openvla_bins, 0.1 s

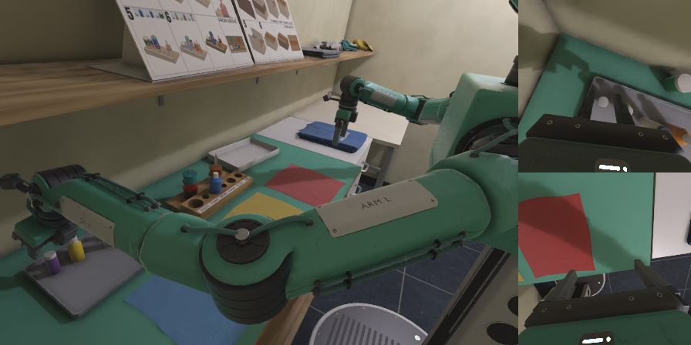R 328 -143 1137, -10 87 48, 49 -37 79, 110. L -455 157 592, -56 63 54, 34 -41 84, 36. Base. Camera 546, 10 -87 -48

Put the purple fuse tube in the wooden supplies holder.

128 128 128 128 128 128 255 128 129 129 127 128 126 84 128 128 128
